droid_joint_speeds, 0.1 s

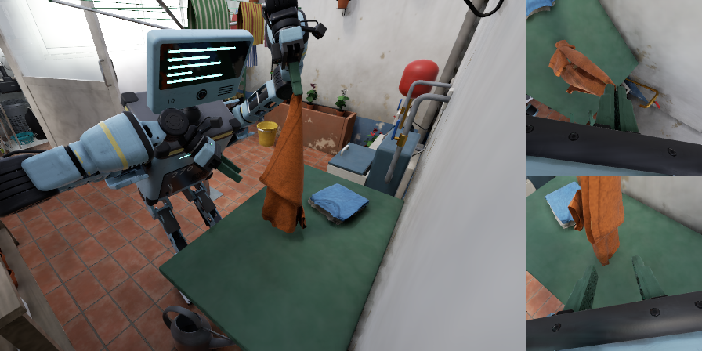R joints 152 45 -84 130 -95 62 38, 461 -59 1050, 54 52 -66, 78 -60 18, 47. L joints 163 12 -65 61 -89 110 99, 546 73 1271, 48 -17 -86, 58 -67 46, 3. Torso joints 281. Base. Camera 890 -416 1409, -57 62 -55, 72 69 3

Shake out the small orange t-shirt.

[0.05, -0.26, 0.01, 0.05, -0.26, 0.16, 0.79, 0.57, 0.01, 0.00, 0.00, -0.01, 0.00, 0.01, 0.00, 0.95, -0.003, 0.000, 0.000, 0.00]
